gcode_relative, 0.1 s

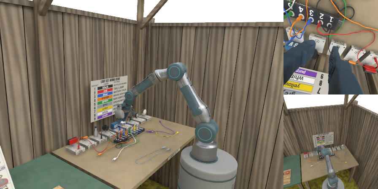R 678 14 1030, 42 -4 -90, 8 100 0, 34. Base. Camera -215 1284 1619, 47 -85 -23, -87 -50 5

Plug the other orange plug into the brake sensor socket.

G91 G1 X0.3 Y2.4 Z0.4 A0.8 B0.7 C-0.7 S33.8
